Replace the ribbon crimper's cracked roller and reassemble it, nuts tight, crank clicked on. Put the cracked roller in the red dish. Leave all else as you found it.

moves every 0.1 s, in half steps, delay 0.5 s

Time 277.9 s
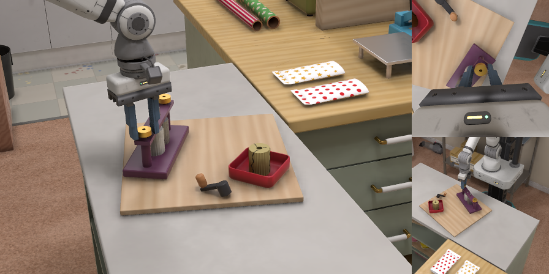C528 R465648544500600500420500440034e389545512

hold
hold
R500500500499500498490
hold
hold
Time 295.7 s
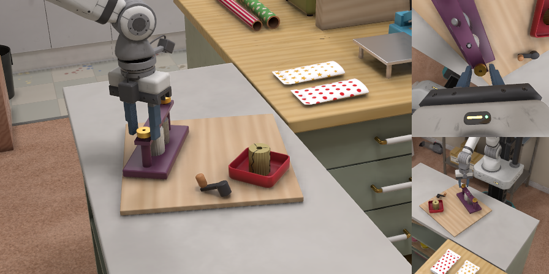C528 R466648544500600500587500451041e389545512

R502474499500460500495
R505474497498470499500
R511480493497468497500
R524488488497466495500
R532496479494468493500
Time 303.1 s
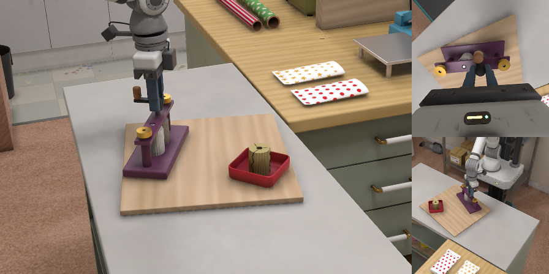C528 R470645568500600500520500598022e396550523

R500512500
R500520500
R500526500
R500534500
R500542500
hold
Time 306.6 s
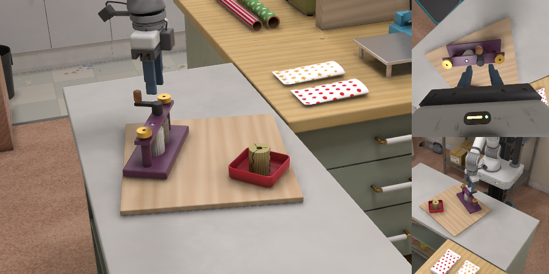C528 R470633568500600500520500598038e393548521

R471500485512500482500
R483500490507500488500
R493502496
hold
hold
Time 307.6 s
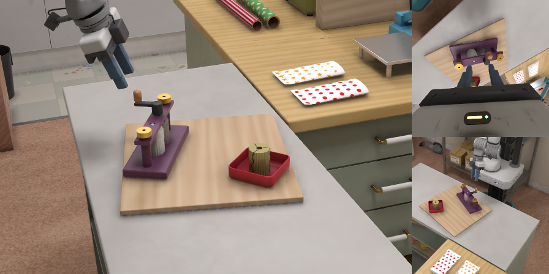C528 R457626561529594518516477596038e365540504

hold
hold
hold
hold
hold
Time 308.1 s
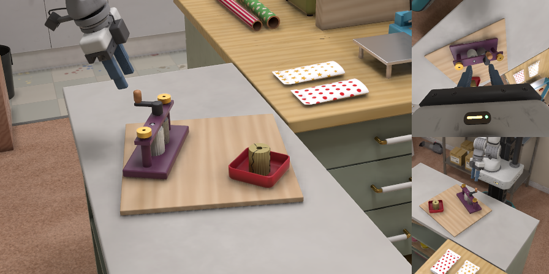C528 R457626561529594518516477596038e365540504

hold
hold
hold
hold
hold
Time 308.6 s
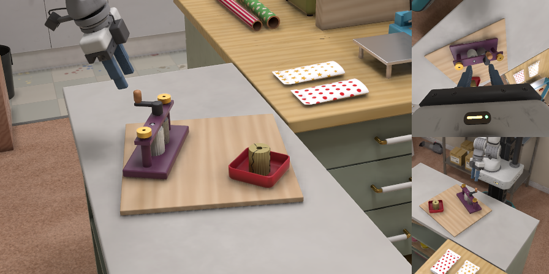C528 R457626561529594518516477596038e365540504

done
